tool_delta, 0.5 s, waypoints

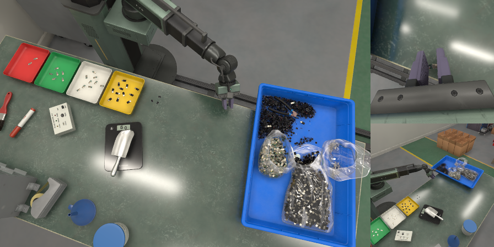R 184 939 374, 11 76 -64, -99 0 -17, 18. Base. Camera 992, -1 96 29, 100 1 0

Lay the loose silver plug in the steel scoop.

R531568476495532504482 B500500500
